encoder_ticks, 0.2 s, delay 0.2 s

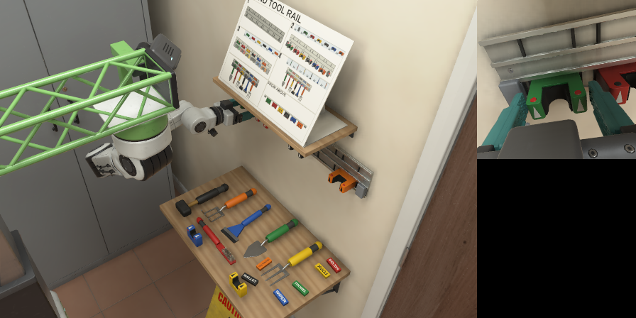R joints -106 53 90 110 -50 -20 -4, 834 261 402, 99 2 -14, 2 -100 0, 82. Torso joints 595. Base. Camera 55 -841 1375, 41 61 -68, 83 -56 0
845,2647,3070,3303,1479,1817,1999,82,595,0,0,2048

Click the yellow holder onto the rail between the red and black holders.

817,2650,3086,3324,1474,1819,2001,82,595,0,0,2048
